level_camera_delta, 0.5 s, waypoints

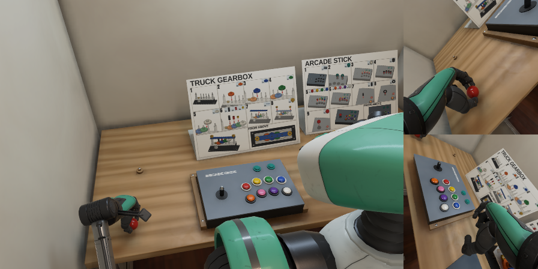R 341 663 652, -1 100 0, -78 -1 63, 29, tips 16 17 107, 16 77 107, 6 44 75, -10 40 66, -21 39 60. L -224 753 518, 0 100 -1, -10 -1 -99, 26, tips 15 -28 123, 24 -69 125, 5 -69 124, -10 -40 61, -21 -39 55. Base. Camera 789, -1 63 78, 100 2 0

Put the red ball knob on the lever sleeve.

R500500500500500499499t499500500i500500500m499500500r500501499l500500500 L596458532500517500485t503474490i498517495m500513495r500499495l500499497 B500500500
